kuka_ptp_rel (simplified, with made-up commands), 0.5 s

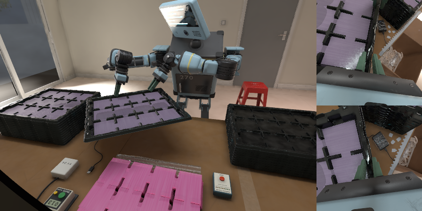R joints 119 63 -68 109 73 -110 -85, 520 -406 199, 19 -28 -94, -83 -56 0, 19. L joints 127 -9 -84 101 61 -71 58, 405 -237 197, 36 -53 -76, -83 -56 -1, 19. Torso joints 313. Camera 1316 62 560, -86 -24 -45, -25 97 -3

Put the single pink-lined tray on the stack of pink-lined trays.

R: PTP_REL {A1 -1.79, A2 11.18, A3 1.91, A4 6.36, A5 0.40, A6 -3.19, A7 11.15}
R: GRIP(0.3)
L: PTP_REL {A1 -5.69, A2 2.19, A3 -0.84, A4 -1.13, A5 -4.78, A6 18.16, A7 -15.03}
L: GRIP(0.8)
